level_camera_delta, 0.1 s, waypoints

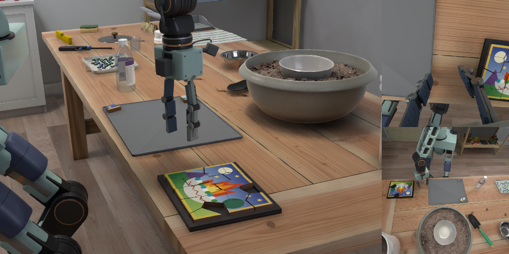R -34 439 1118, 1 100 -1, 66 -1 -75, 61. Base. Camera 510, -1 37 93, 100 3 0

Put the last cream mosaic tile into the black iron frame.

R506498636500453500500 B500500500
